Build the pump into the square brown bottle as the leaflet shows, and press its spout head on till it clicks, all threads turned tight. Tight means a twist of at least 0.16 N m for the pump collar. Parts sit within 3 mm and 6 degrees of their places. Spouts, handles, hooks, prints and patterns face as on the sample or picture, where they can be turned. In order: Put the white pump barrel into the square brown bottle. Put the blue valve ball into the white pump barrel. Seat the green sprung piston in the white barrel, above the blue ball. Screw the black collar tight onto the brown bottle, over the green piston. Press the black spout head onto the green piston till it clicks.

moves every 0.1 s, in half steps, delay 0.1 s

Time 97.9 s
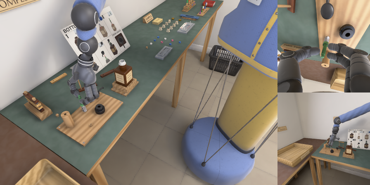C544 R429640389470594484581516443020t500478658i515521660m485520660e474517502

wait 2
Rt500505500i500496500m500496500
Rt500506500i500495500m500495500
Ri500495500m500495500
Rt500503501i500495500m500495500
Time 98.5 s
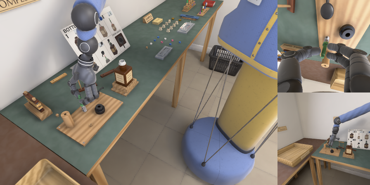C544 R429640389470594484581516443016t500480658i515519660m485519660e474517502

Rt500503501i500495500m500495500
Rt500503500i500495500m500495500
Rt500499500i500495500m500499500
Ri500495499
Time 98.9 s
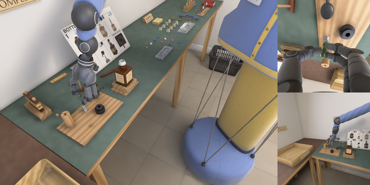C544 R429640389470594484581516443005t500485659i515512660m485513661e474517502

Rt500502498i500500499m500498498
Rt500504498i500500499m500497498
hold
hold
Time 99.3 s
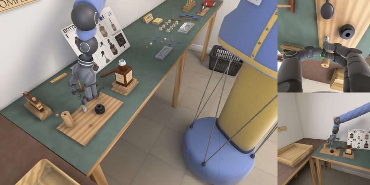C544 R429640389470594484581516443003t500485658i515509659m485512660e474517502

R503486499m500497499
R503472499
R504456500
R509446504
